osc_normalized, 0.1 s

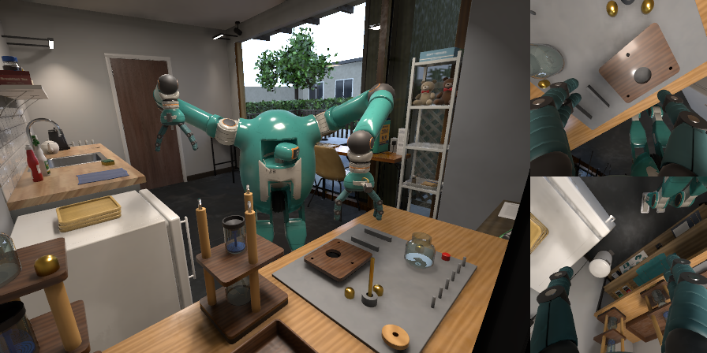R 249 -421 1158, 0 -1 -100, 0 100 -1, 126, tips 0 -75 146, 12 74 147, -12 74 147. L 530 207 951, 1 1 -100, -8 -100 -1, 111, tips 0 65 146, 12 -63 147, -12 -63 147. Base. Camera 1274 -105 1315, -96 3 -28, 4 100 -5

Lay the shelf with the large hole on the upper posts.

[0.000, 0.000, 0.000, 0.000, 0.000, 0.000, -1.00, 0.000, 0.000, 0.000, 0.000, 0.000, 0.000, 0.000, 0.000, 0.000, -0.012, 0.019, -0.116, -0.012, 0.029, -0.012, -0.76, 0.000, 0.000, 0.000, 0.000, 0.000, 0.000, 0.000, 0.000, 0.000, 0.000, 0.000, 0.000]
